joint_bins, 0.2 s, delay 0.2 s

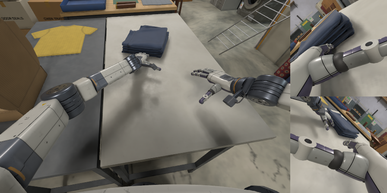R joints 83 85 -99 129 44 -30 44, 492 -279 82, 28 12 -95, 87 39 31, 96, tips 122 1 32, 26 132 109, 4 139 114, -16 133 108, -36 119 90. L joints 67 5 -78 50 25 -36 51, 778 -28 -18, 32 -10 -94, -91 26 -34, 96, tips 122 -2 32, 25 -133 108, 8 -132 119, -15 -134 108, -35 -118 91. Torso joints 612. Base. Head -3 52. Camera 124 -4 517, 62 -3 -78, -5 -100 0

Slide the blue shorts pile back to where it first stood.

128 128 128 128 128 128 128 255 128 128 128 128 128 128 128 128 128 128 128 128 128 128 128 128 127 128 127 128 128 128 255 128 128 128 128 128 128 128 128 128 128 128 128 128 128 128 128 128 128 128 128 128
